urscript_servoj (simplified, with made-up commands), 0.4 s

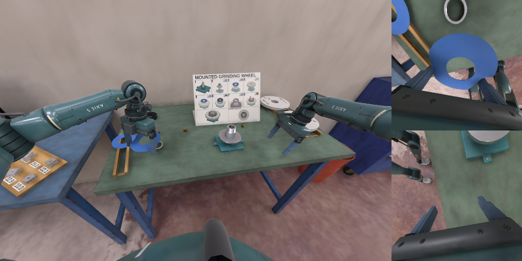R joints 94 34 -115 46 -54 79 -102, 590 -305 75, -8 28 -96, 96 28 0, 96. L joints 81 49 -78 96 -89 106 31, 447 261 130, -19 6 -98, -27 -96 0, 103. Torso joints 407. Base. Camera 115 10 497, 78 9 -62, 12 -99 0
right: servoj([1.6395, 0.6018, -2.0153, 0.8094, -0.9385, 1.3728, -1.7732])
right: rq_move(32)
left: servoj([1.4149, 0.8565, -1.3529, 1.6795, -1.5595, 1.8574, 0.5497])
left: rq_move(16)
set_torso([0.407])
set_base([0.000, 0.000, 0.0000])

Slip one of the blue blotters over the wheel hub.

right: servoj([1.6407, 0.6026, -2.0157, 0.8124, -0.9392, 1.3721, -1.7712])
left: servoj([1.4147, 0.8579, -1.3527, 1.6804, -1.5594, 1.8570, 0.5491])
set_base([0.010, -0.010, -0.0012])
